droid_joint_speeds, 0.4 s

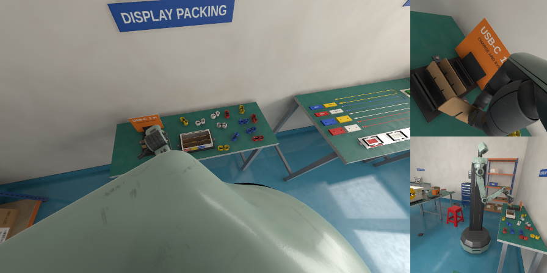R joints -93 8 119 -8 -86 -3, 69 527 901, 14 7 -99, -2 100 6, 0, tips 19 48 148, 22 63 150, 8 54 76, -13 51 68. Torso joints 632. Base. Head 56 59. Camera 68 57 1597, 29 43 -85, 83 -56 0

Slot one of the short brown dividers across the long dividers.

[0.78, 0.01, 0.02, 1.11, -0.19, -1.26, 1.00, 0.000, 0.000, 0.000, 0.000, 0.000, 0.000, 0.000, 0.000, 0.000, 0.000, 0.000, 0.000, 0.000, 0.000, 0.000, 0.000, 0.00, 0.00]
